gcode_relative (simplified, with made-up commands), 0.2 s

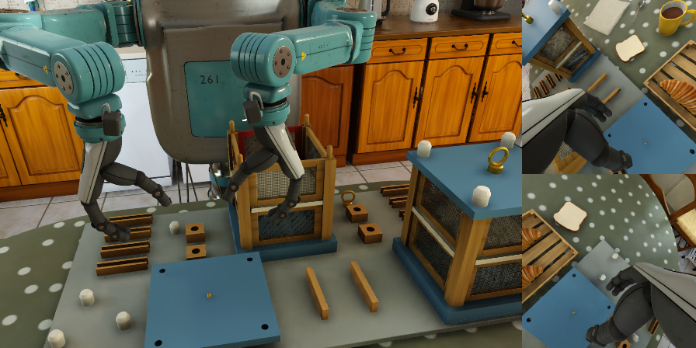R 581 -181 234, -1 60 -80, 0 -80 -60, 70, tips 15 4 124, 21 89 126, 4 89 125. L 584 -10 234, 0 -56 -83, 0 -83 56, 70, tips 15 -4 125, 21 -89 126, 4 -89 126. Base. Camera 1135 -86 591, -87 14 -48, 17 98 -3

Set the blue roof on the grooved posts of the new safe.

T1 G91 G1 X0.3 Y-0.1 Z-46.8 A0.0 B0.0 C0.0 S70.3
T2 G91 G1 X0.4 Y-0.2 Z-46.9 A0.0 B0.0 C0.0 S70.9
